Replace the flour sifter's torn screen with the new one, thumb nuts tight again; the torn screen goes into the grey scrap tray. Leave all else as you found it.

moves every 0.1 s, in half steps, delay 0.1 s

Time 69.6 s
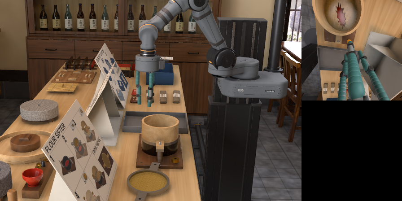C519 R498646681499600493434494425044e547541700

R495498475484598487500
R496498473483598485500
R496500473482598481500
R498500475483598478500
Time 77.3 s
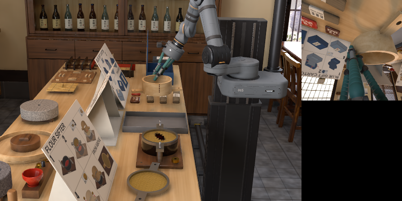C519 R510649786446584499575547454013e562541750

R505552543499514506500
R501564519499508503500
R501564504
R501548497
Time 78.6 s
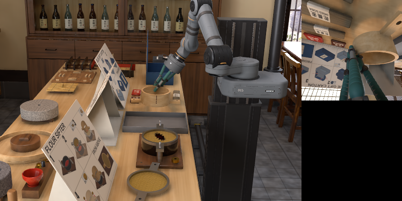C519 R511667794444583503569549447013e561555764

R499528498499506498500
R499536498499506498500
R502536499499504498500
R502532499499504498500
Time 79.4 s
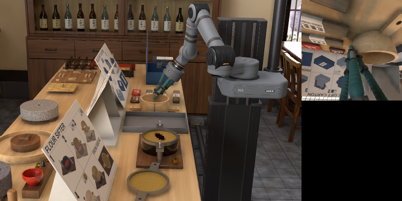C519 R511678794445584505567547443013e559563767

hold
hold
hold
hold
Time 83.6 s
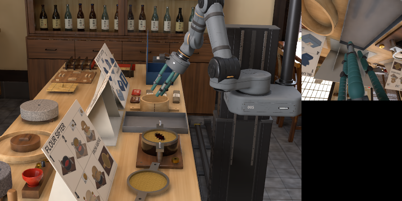C519 R512652732449586505577549459042e563542694

R484506405537426480500
R483506400536420478500
R484506402533420478500
R484506402531418479500
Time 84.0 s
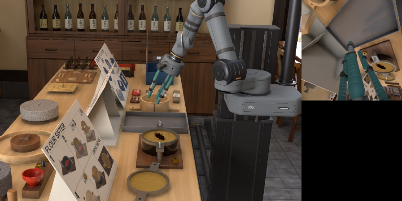C519 R509653713460592504591539517042e560540680

R484506402527416479500
R484506402523414480500
R484506405520414479500
R484506402517414479500
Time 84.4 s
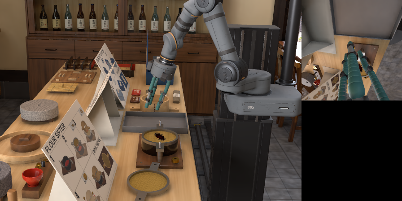C519 R505654692474596503565516575042e556538668

R484506402514414478500
R484506402511412481500
R484506405507414481500
R487506412505422482500
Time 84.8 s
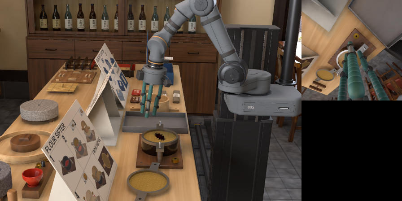C519 R500655671488599502507499600042e549540659

R489504427502434484500
R491502448499452491500
R494502470497472495500
R498502487498486497500
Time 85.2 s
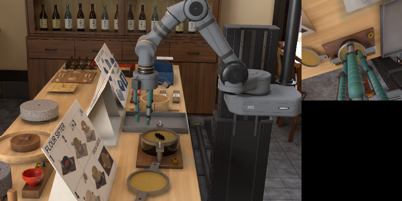C519 R497656655499600502457498590042e542544652

hold
hold
hold
R500506500
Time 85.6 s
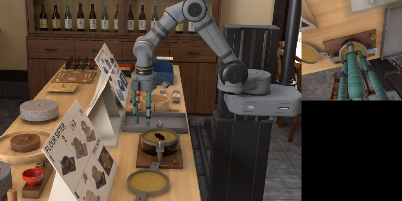C519 R497656653501600501452500588042e541544651

R500514500
R502526499
R502536499499500503500
R502542499
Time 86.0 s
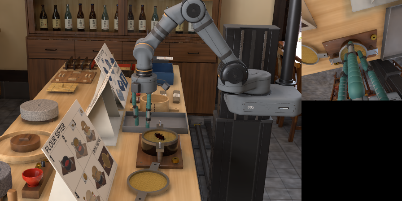C519 R497659653501600501452500588042e539545651

R502542499
R500536500498502501500
R500526500
R501516502
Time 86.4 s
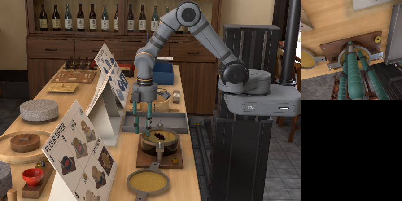C519 R497668653500600500452500588042e535549651

R500508500
R500504500
hold
hold
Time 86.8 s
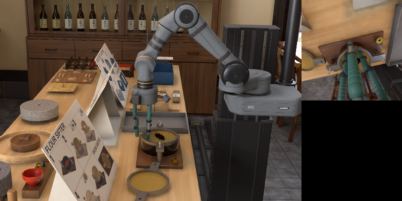C519 R497671653499600500453500588042e534551651

R500500500500500500460
R500500500500500500460
R500500500500500500460
R500500500500500500464
hold
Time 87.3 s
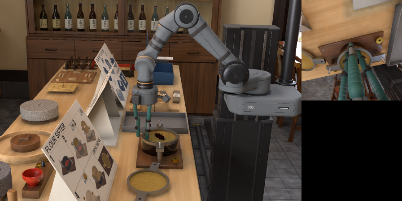C519 R497671653499600500453500588029e534550651

hold
hold
hold
hold
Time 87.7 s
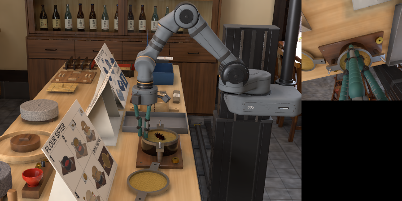C519 R497671653499600500453500588017e534551651

hold
hold
hold
R502492499
R502482499
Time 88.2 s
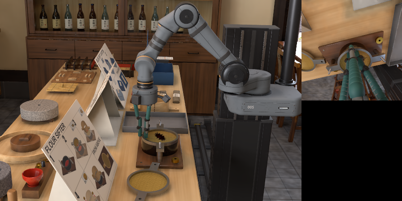C519 R497671653499600500453500588017e534551651

R502466499
R503452501
R503442505499494498500
R503440515499490498500
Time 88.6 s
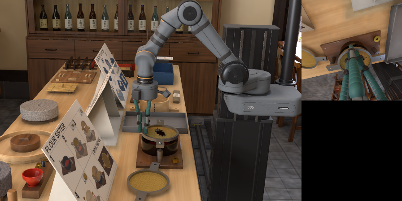C519 R497664653499600500453500588016e538547651

R506454537501478497500
R503468558500466500500
R504484582500454500500
R508496598502446499500
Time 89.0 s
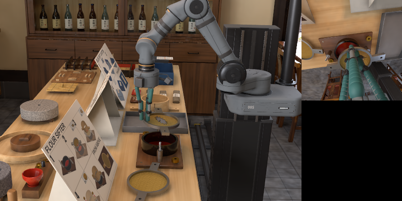C519 R498654660499600500439499579017e544542656

R510502604501442497500
R511504606499440498500
R510504607500438500500
R511504609503438501500
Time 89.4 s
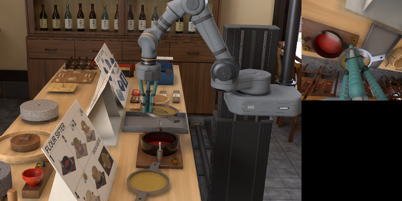C519 R501654682499600499412500547017e543540669

R512506603502440499500
R510512597502444499500
R507528578502454499500
R505542557502466499500
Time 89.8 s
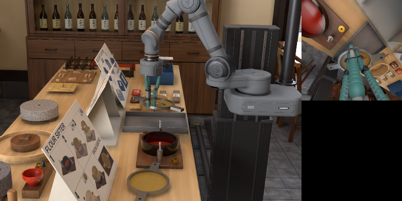C519 R504656704499600499400499504017e541541684

R502552532503480501500
R502554513
R502542503503498501500
R502526499
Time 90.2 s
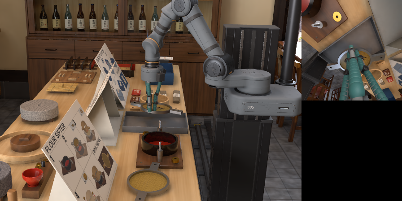C519 R505667713500600499401500487016e535546693

R501512497
hold
R500498500
hold
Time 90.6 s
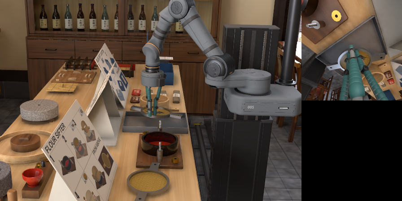C519 R505670712499600500401499486016e533548694

hold
R500504500502500499500
R498512501502500496500
R498526501504500495500
R500536500506500494500
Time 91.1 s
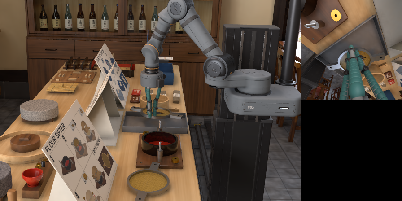C519 R505672713501600501401501486016e532549694

R499542498507500496500
R499540498507500496500
R500534500
R500524500502500499500
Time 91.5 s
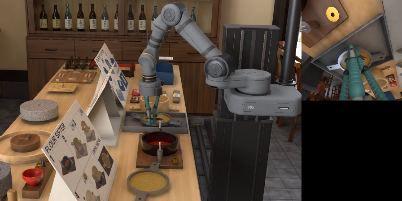C519 R505681712505600504401506487016e526555695

R500514500
R500508500
hold
R500500500500500500513
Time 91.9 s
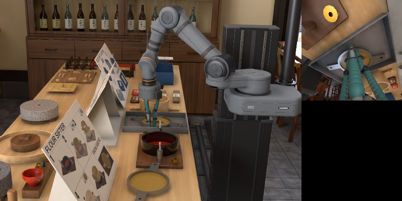C519 R505684713505600504401506487016e524558695

R500500500
hold
hold
hold
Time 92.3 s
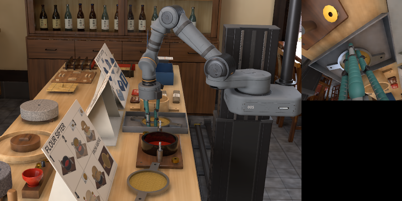C519 R505684713505600504401506487030e524558695

hold
R500488500
R500472500
R500450500
R500430500
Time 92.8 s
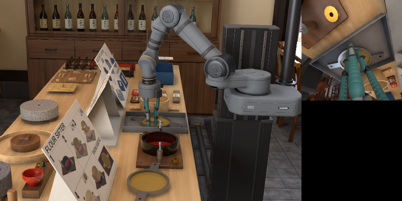C519 R504681713505600504401506486030e525556695

R499412498
R498402494497502499500
R497412478492508503500
R494428458484512508512
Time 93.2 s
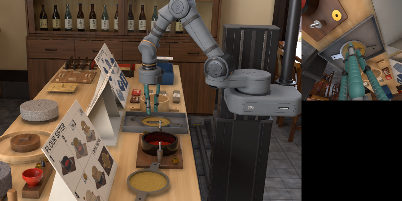C519 R504664712505600504401505487030e535546690

R490450435475520512500
R488468414467528515500
R485480399459532518500
R482484391456534518500
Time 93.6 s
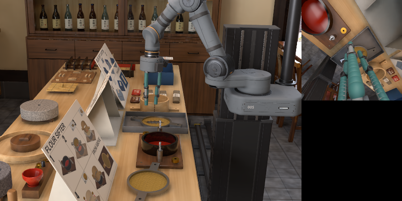C519 R502652699495599488400495502042e544539685

R482484391456534513500
R483486389456532510500
R484490390462530501500
R486492391469530490500
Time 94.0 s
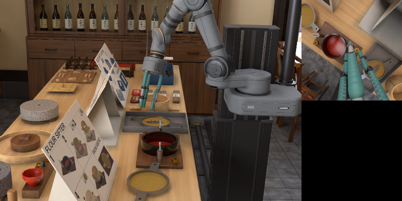C519 R498648675478590462405488528042e547538683

R486496391478528481500
R486498391483528475500
R488500390485526471500
R489500394488526472500
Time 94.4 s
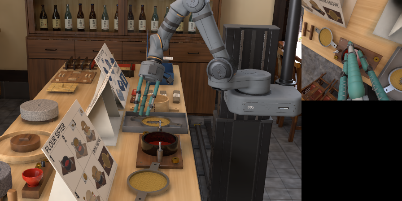C519 R494647652479585452413506549042e545539674

R489502394495528472500
R489504391503528472500
R489508394514528474500
R490510396522530475500
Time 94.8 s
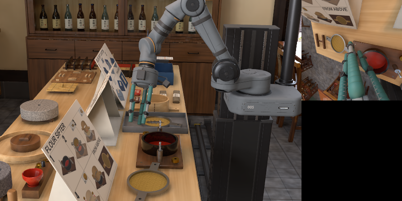C519 R491648629487587452429526565042e541541661

R489512399530532480500
R489514401536532483500
R487516402539534486500
R486520408538534489500
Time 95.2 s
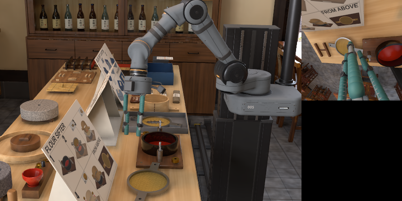C519 R488650607495596473449521584042e539547640

R490534425532528493500
R492550442524522496500
R495560467513514498500
R497562485506506501500
